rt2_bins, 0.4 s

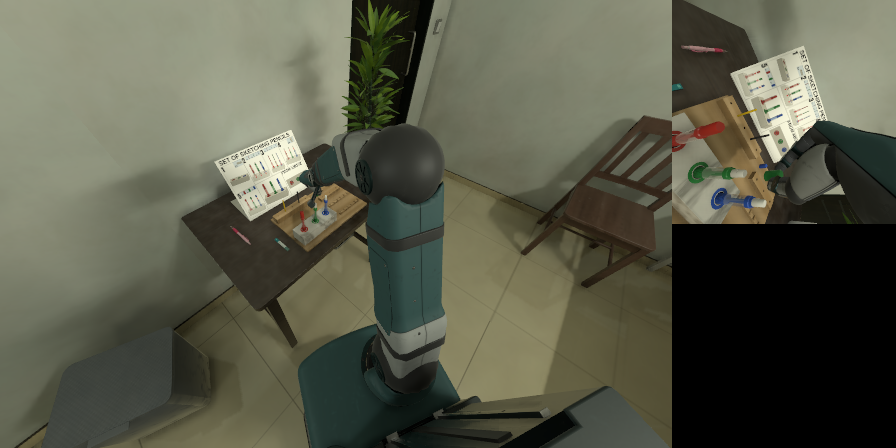R 644 9 184, 27 -34 -90, 87 49 7, 2, tips 16 35 124, 17 57 126, 7 45 63. Base. Camera 14 148 728, 62 -21 -75, -32 -95 0

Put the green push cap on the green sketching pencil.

0 108 136 127 127 128 132 255 128 128 128 128 128 128 128 128 128 128 128 128
